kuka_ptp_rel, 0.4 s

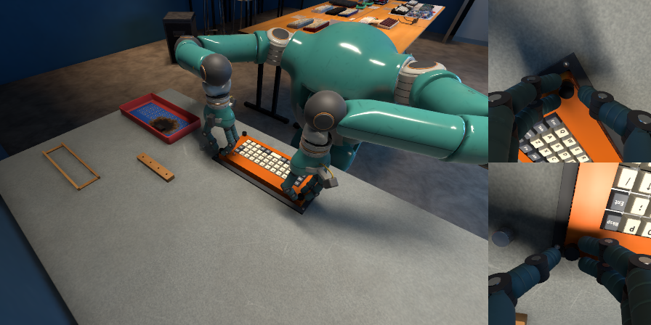R joints 111 62 -61 104 94 -100 -35, 513 -143 46, 0 -1 -100, -24 97 -1, 16, tips 0 -17 146, 12 16 146, -12 16 147. L joints 119 63 -72 103 -81 93 35, 516 133 47, 0 0 -100, 84 -54 0, 15, tips 0 17 146, 12 -16 147, -12 -16 147. Torso joints 316. Base. Camera 889 248 501, -56 -45 -69, -63 77 1

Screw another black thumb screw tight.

R: PTP_REL {A1 -1.23, A2 -0.78, A3 1.92, A4 -0.46, A5 -0.93, A6 -1.10, A7 -50.75}
R: GRIP(16.1)
L: PTP_REL {A1 1.48, A2 0.99, A3 -2.16, A4 0.26, A5 0.94, A6 -1.45, A7 49.82}
